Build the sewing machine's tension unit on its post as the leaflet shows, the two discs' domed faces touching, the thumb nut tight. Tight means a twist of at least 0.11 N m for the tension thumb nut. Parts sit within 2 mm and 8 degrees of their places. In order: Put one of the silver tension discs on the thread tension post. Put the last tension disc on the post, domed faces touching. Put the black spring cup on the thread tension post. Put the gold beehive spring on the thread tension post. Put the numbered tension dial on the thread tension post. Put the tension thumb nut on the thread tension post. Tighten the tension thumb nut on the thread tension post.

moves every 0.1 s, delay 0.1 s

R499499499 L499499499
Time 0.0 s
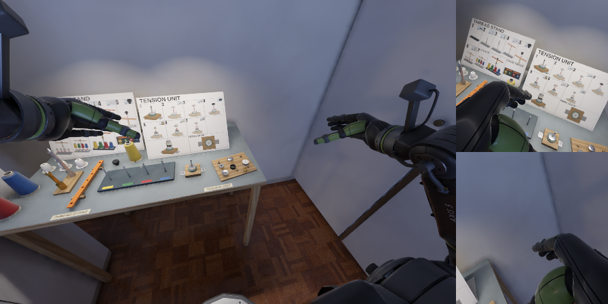C539 R571556344440553559565489575096t515488623i521606624m504606625r487607622l472604602e620593264 L442544325552567553574496433096t515512623i521394624m504394625r487393622l472396602e377550253

hold
R495500500499498502500
R489500501498496506500
R483500501497494511500
R477501501496492515500
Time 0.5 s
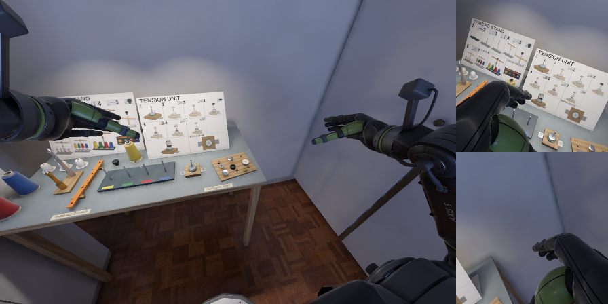C539 R568557344434551556562495578096t515488623i521606624m504606625r487607622l472604602e620593265 L442544325552567553574496433096t515512623i521394624m504394625r487393622l472396602e377550253

R472501501494490519500
R467499500491488524500
R463496498489486528500
R460493497486485532500
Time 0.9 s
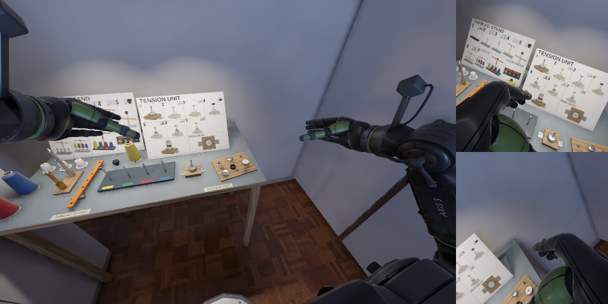C539 R554556344413531539546521586096t515488623i521606624m504606625r487607622l472604602e618595269 L442544325552567553574496433096t515512623i521394624m504394625r487393622l472396602e377550253

R459489495482484536500
R461484494478484539500
R464480494474484541500e492504514
R468477496469483542500e493502514
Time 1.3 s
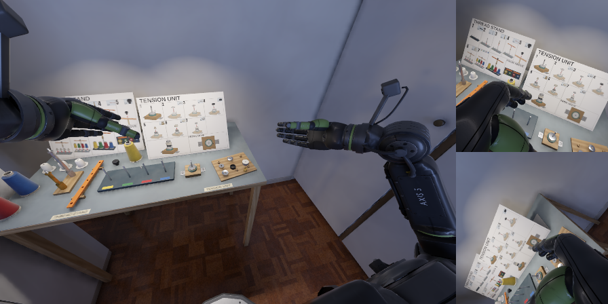C539 R536549341402486513502560580096t515488623i521606624m504606625r487607622l472604602e615597274 L442544325552567553574496433096t515512623i521394624m504394625r487393622l472396602e377550253

R474474499465482542500e492502516
R479473504460482542500e490503517
R484475511455483542500e490502517
R488479519452483540500e490502517
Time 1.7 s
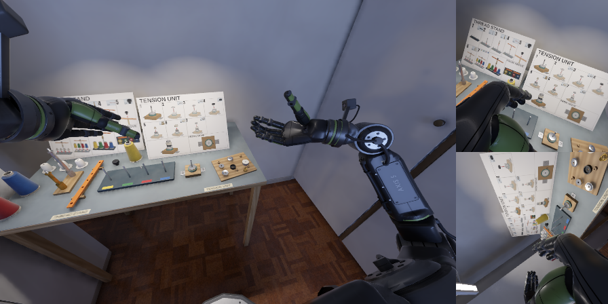C539 R526536342425435513441574532096t515488623i521606624m504606625r487607622l472604602e611598282 L443544325552567553574496433096t515512623i521394624m504394625r487393622l472396602e377550253

R491485526450482539500e489501518
R492492533447482537500e489499518 L500499499
R491501538446482534500e490498518
R489510541446483531500e490497518
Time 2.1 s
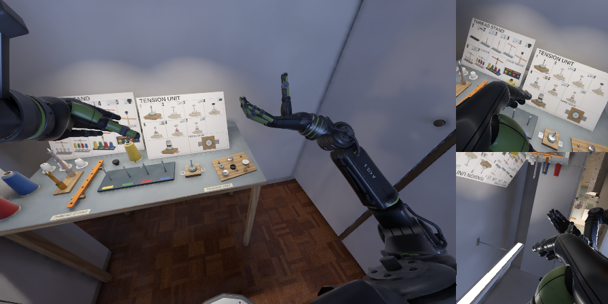C539 R524531357458427554410528467096t515488623i521606624m504606625r487607622l472604602e607597290 L443544325552567553574496433096t515512623i521394624m504394625r487393622l472396602e377550253

R487519542446485528500e490496517
R485526540447486526500e491495515
R484532536448488524500
R483537532450490521500
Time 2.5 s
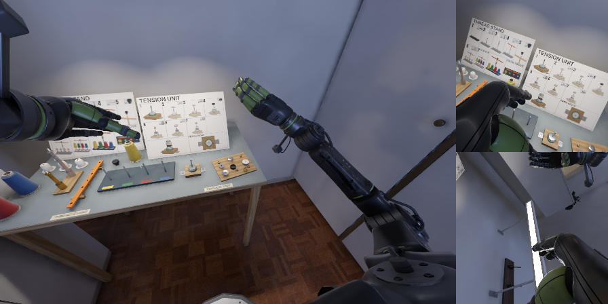C539 R518542376463471589423455454096t515488623i521606624m504606625r487607622l472604602e602595296 L443544325552567553574496433096t515512623i521394624m504394625r487393622l472396602e377550252

R482540527453491519500
R483541522456493517500
R485540517460496514500
R487537512465498511500
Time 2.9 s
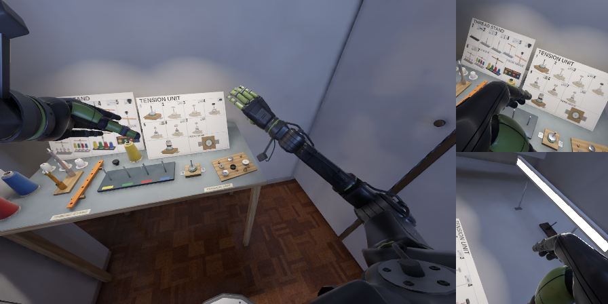C539 R510562388453523585446416492096t515488623i521606624m504606625r487607622l472604602e600592302 L443544325552567553574496433096t515512623i521394624m504394625r487393622l472396602e377550252

R488533508469498510500
R491529505473499508500
R493523503479500506500
R495518501484500504500
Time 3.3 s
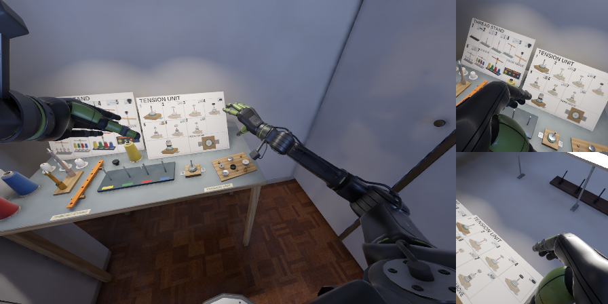C539 R505577391446550567457415530096t515488623i521606624m504606625r487607622l472604602e598590305 L443544325552567553574496433096t515512623i521394624m504394625r487393622l472396602e377550252

R496512500489500503500
R499506500494501501500
hold
R500498498500500500500
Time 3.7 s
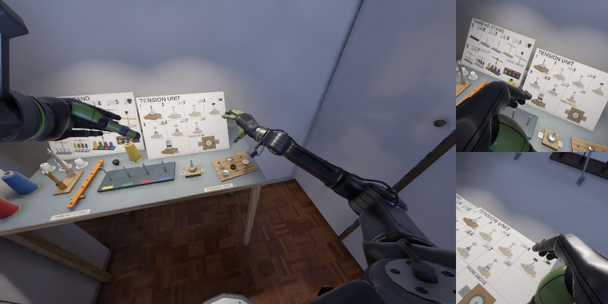C539 R503582392444558560461418542096t515488623i521606624m504606625r487607622l472604602e597589305 L443544325552567553574496433096t515512623i521394624m504394625r487393622l472396602e377550252

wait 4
R500498499
hold
R500498498
hold
hold
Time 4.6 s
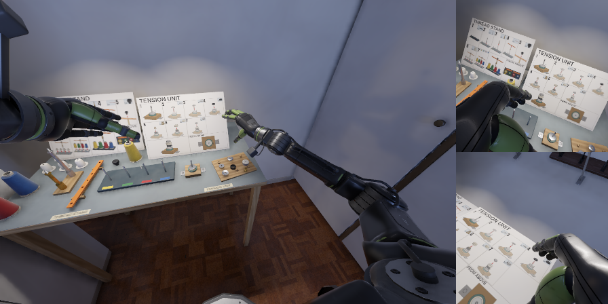C539 R503582391444557560461418542096t515488623i521606624m504606625r487607622l472604602e598589305 L443544325552567553574496433096t515512623i521394624m504394625r487393622l472396602e377550252

hold
Rm500498500
Ri498500500m500481499r500489501l500498501
Ri496500500m500456485r500458494l502476507
Ri495500500m502445462r502437467l506446496
Rm502460457r503450448l507439468
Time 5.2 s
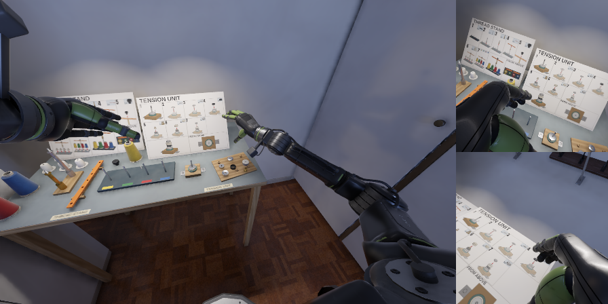C539 R503582391444557560461418542086t515488623i518605624m504571617r487576620l473588608e598589305 L443544325552567553574496433096t515512623i521394624m504394625r487393622l472396602e377550252

Ri498500500m502483470l505462455
Rl501490465
Rm500499494l500500486
Rt500501500i500499500m500500495r500501495l500501494
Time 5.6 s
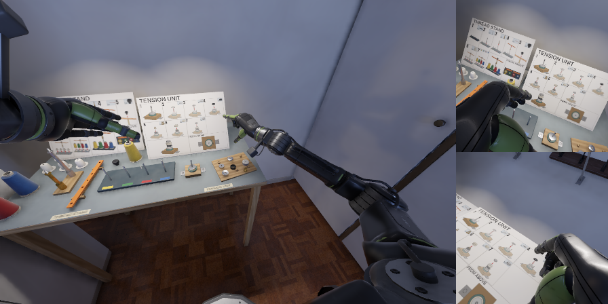C539 R503582391444557560461418542072t515488623i515605624m506544579r490539571l479538566e598589305 L443544325552567553574496433096t515512623i521394624m504394625r487393622l472396602e377550252

R500499496499500499500t500512501i500489501
R501499490497500498500t500514501i500487501
R503501483495500495500t500513499i500485495
R505506478492500492500t500511493i500486487
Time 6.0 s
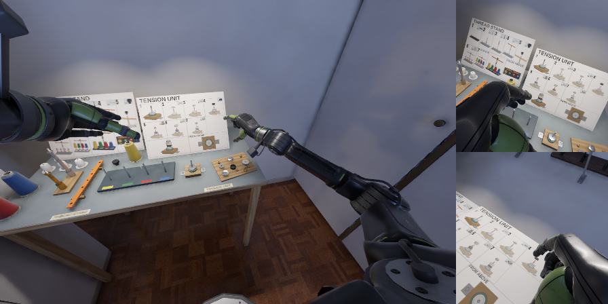C539 R504582389445561558459420544053t515500624i515593625m506544574r490540566l478539560e600587304 L443544325552567553574496433096t515512623i521394624m504394625r487393622l472396602e377550252

R504511478489500490500t500513485i500487484
R503517482487500488500t501510485i501490489
R501520488487499487500t501509489i501497495
R500521493487499487500t500504495i500498498
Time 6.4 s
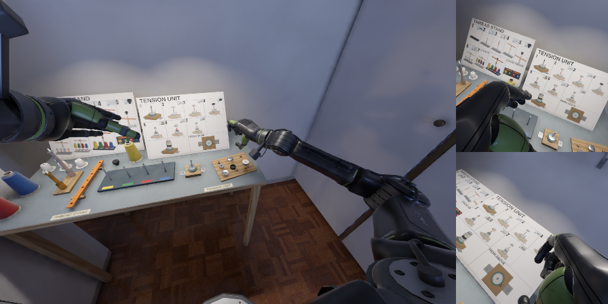C539 R506589381456577546447436556030t516515609i516576609m506544574r490540566l479539560e603579305 L443544325552567553574496433096t515512623i521394624m504394625r487393622l472396602e377550252

R500521497487500487500t500503498i500499499
R499521500486500488500t500502499i500497499
R497521504486500488500t500504499i500496499m500500498r500500498l500501498
R496521507487500487500t500501500i500499500m501500500r500500499l501500500
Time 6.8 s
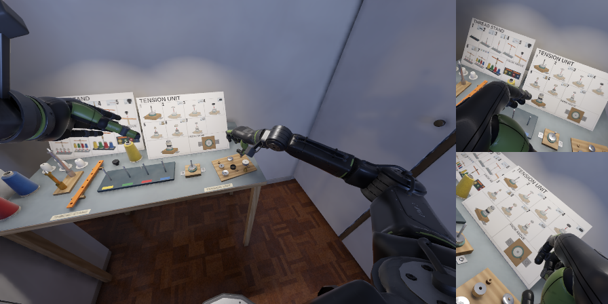C539 R506600380472592529437460567024t516519606i516574607m506544574r490540566l478539560e598577311 L443544325552567553574496433096t515512623i521394624m504394625r487393622l472396602e377550252

R496521511487500487500t500499501i500501501m500500501r500500501
R495520515487500488500t500498501m500500501r500500501l500500501
R494518520488500488500
R493516525489500489500i500501500
